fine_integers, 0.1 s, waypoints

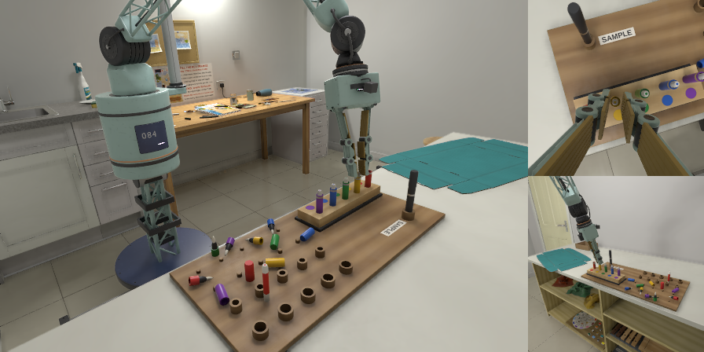R 944 251 117, 24 -10 -97, -41 -91 0, 20. Base. Camera 1399 -447 440, -72 58 -39, 64 76 -5
94428,25054,11655,29973,-6418,3964,2035,0,0,0

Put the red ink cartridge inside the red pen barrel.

94454,25070,11651,29927,-6389,3933,2056,-1,-3,2
